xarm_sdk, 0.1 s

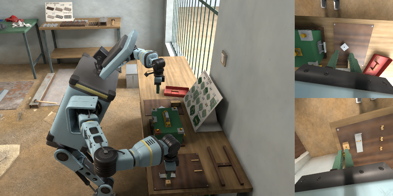R 471 -428 85, -1 0 -100, -5 100 0, 8. L 454 278 173, 1 0 -100, 13 99 0, 32. Base. Camera 352 -1317 1089, 1 85 -52, 100 -2 0
right.set_servo_cartesian([471.1, -427.6, 84.8, 179.8, -0.4, -177.0])
right.set_gripper_position(65)
left.set_servo_cartesian([454.2, 277.8, 173.1, 179.9, 0.3, 172.7])
left.set_gripper_position(251)
base.move(0.0, 0.0, 0.0)

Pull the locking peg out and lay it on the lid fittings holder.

right.set_servo_cartesian([470.5, -423.6, 79.8, 179.8, -0.4, -177.0])
right.set_gripper_position(4)
left.set_servo_cartesian([454.1, 277.8, 173.1, 179.9, 0.3, 172.7])
base.move(-0.2, 0.1, 0.0)
